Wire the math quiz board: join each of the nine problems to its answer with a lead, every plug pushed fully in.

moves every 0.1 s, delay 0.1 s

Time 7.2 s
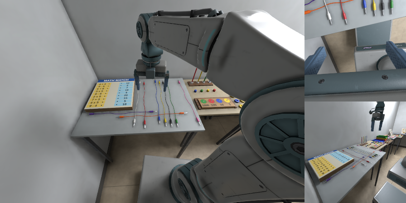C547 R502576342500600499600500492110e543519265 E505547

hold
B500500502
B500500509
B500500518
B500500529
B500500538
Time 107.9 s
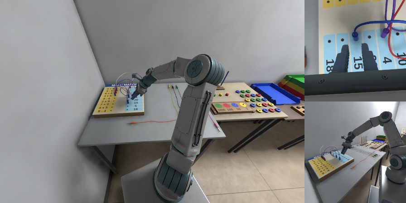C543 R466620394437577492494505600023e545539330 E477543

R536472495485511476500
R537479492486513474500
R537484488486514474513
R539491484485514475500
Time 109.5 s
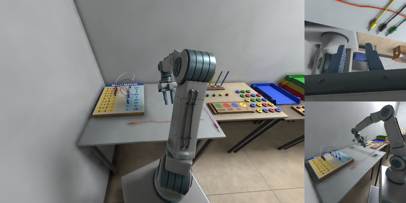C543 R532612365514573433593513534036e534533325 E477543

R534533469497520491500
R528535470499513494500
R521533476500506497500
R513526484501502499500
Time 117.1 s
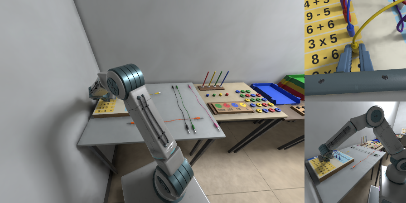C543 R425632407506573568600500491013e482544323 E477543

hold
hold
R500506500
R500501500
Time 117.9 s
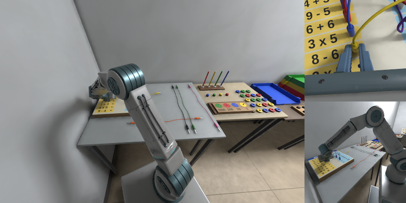C543 R425632406506574567600499491023e482543323 E477543

hold
hold
R501500501
hold
hold
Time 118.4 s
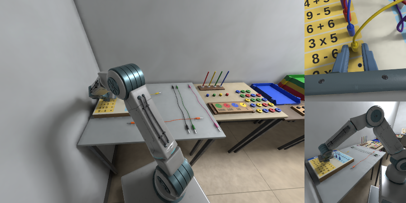C543 R425632406506574567600499491023e483543323 E477543

hold
R499495495
R499488490
R498478480501500498500
R498470473501500494500
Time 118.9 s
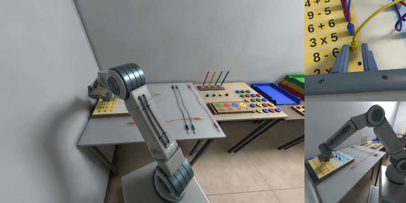C543 R425630405506574567600499491023e483542321 E477543

R497464467499497485500
R499462466497493477500
R506465471494486476500
R514469479491479479500
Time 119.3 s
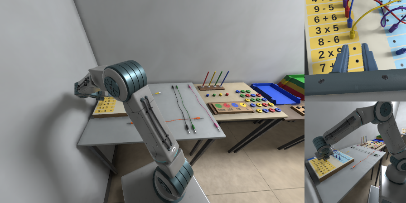C543 R425616392517572567598480496023e484537314 E477543

R527477493489475482500
R532487504488474484513
R534496512488473486500
R535501517488473486500
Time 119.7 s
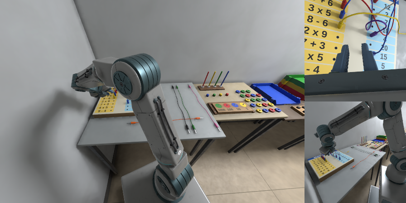C543 R434606388515577562585457532031e495531309 E477543

R535503519487473486500e525496507
R533504520486474486500e521500512
R533504520486475485500e517502515
R532504520487475483500
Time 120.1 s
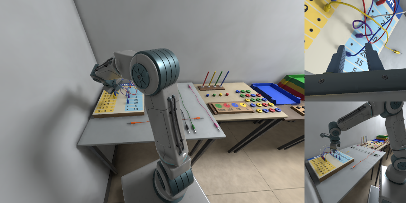C543 R448607395509585552556453568036e506529311 E477543

R532504520487475482500
R531503519487476481500
R530503518489477480500
R528503518491477479500
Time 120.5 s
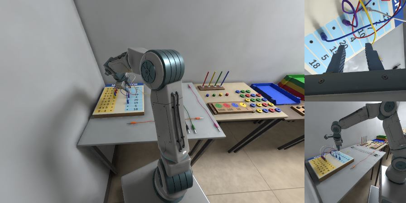C543 R461608403515591539517458589036e510531319 E477543

R528503519493478477500
R529504519495480475500
R532504521496485472500
R536506523497491470500
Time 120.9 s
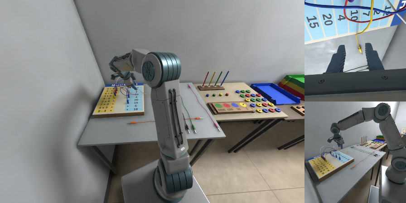C543 R473610411532587537476470592036e509535326 E477543

R544512527496496472500
R550519529494500476500
R553527529493502483500e502526532
R549533527494501489500
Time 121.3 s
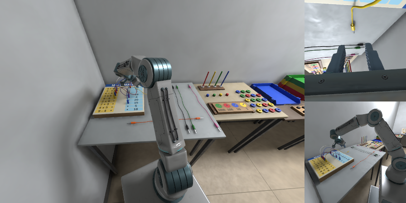C543 R490614422560572535460489591036e505543336 E477543

R543535523496500494500
R535533518497500497500
R523525512
R514515507
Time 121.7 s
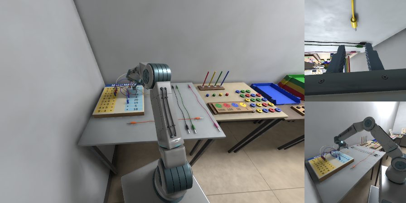C543 R508628432568567529460500592036e508552346 E477543

R505506503
hold
hold
hold
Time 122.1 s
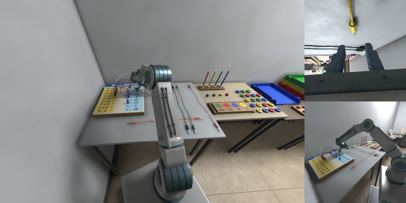C543 R512632434568567529460500592036e509554348 E477543

R501503500500500500490
R502507500500499500500
R503514500
R503518500500499500500
R503519501500499500500
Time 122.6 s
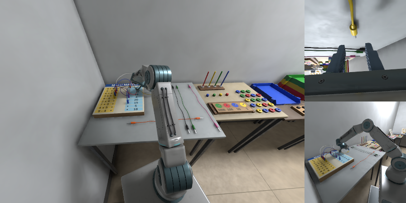C543 R512635434568567530460500591036e509554349 E477543

R503517501
R502513500
R500509500
R499504500
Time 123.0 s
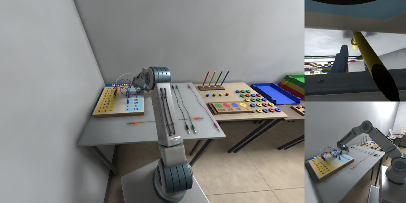C543 R514642435568567530459500591026e509557351 E477543

hold
hold
R500500500500500500474
hold
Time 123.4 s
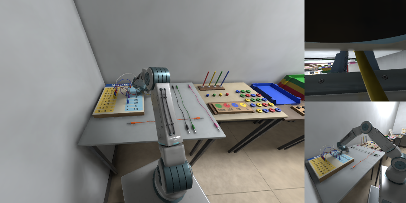C543 R513643435568567530459500591026e508557351 E477543

hold
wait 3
R499494500
R498486500500500501500
R497477500497500506500
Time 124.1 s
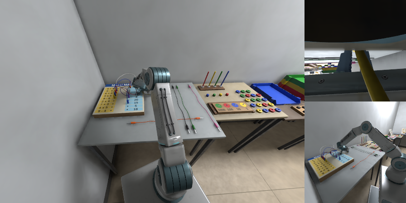C543 R513643435568567530459500591012e508557351 E477543

R497471500493500513500
R496464501490501520500e529487493
R492462502488502525500e532493497
R484467503488503528500
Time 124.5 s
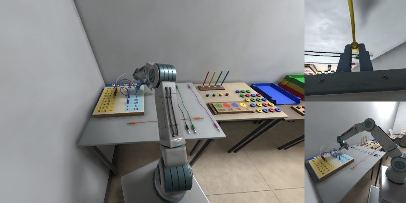C543 R511631435556579524459501591012e515552348 E477543

R477475504488505529500
R470485503489507529500
R467494503490508529500
R464500503491509529500
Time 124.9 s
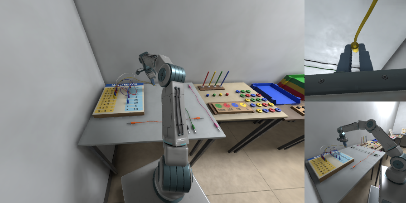C543 R502620436520598506464501593012e524555351 E477543

R462502503492510530500
R461504502493510530500
R462504501494510530500
R463505501495510530500
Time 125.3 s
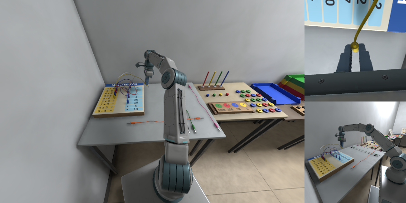C543 R487620437479598494477501597012e529564357 E477543

R463506500496510529500
R456505498498508524500
R449505497499505518500
R452503496499502510500
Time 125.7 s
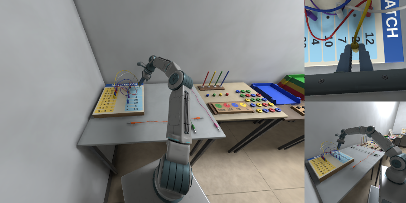C543 R471622437442581494490500599012e537568359 E477543

R461502497
R473501498
R481501498
R491500499
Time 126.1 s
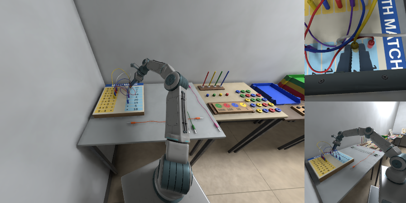C543 R454622435435576494491501600012e532570361 E477543

hold
hold
R501500500
hold
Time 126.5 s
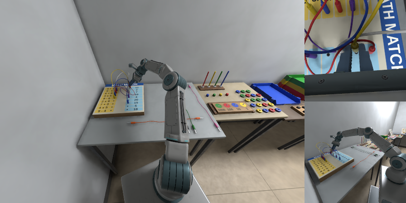C543 R452623435435576494491500600012e530570361 E477543

R501502500
R501504500500500501500
R501508500
R501510500500500501500
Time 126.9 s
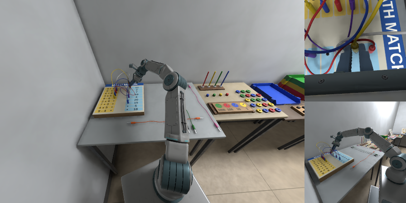C543 R452624435435575494491500600012e531570361 E477543

R499512500
R500512500
R500513500
R500514500
